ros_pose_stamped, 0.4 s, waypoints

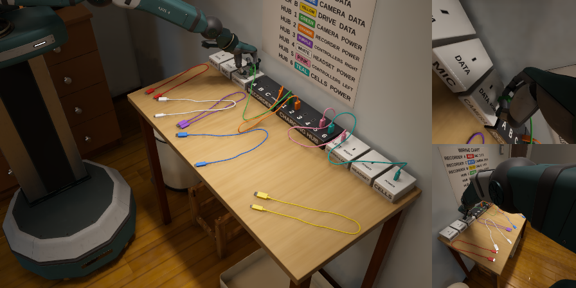R 410 711 43, 39 2 -92, -2 100 1, 2, tips 16 35 106, 18 59 109, 6 45 61. Base. Camera 1401 -89 897, -62 39 -68, 57 82 -5
pose: {position: {x: 0.4098, y: 0.7106, z: 0.0427}, orientation: {x: -0.008, y: 0.980, z: 0.009, w: 0.198}}
gripper: {position: 0.0016}
thumb: {thumb_x: 0.0156, thumb_y: 0.0352, thumb_z: 0.1062}
index: {index_x: 0.0180, index_y: 0.0588, index_z: 0.1086}
middle: {middle_x: 0.0061, middle_y: 0.0448, middle_z: 0.0614}
base: {forward: 0.0000, left: 0.0000, turn_left: 0.000}

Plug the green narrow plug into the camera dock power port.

pose: {position: {x: 0.3970, y: 0.7104, z: 0.0626}, orientation: {x: -0.015, y: 0.980, z: 0.011, w: 0.198}}
gripper: {position: 0.0108}
thumb: {thumb_x: 0.0175, thumb_y: 0.0288, thumb_z: 0.1067}
index: {index_x: 0.0177, index_y: 0.0645, index_z: 0.1075}
middle: {middle_x: 0.0061, middle_y: 0.0431, middle_z: 0.0724}
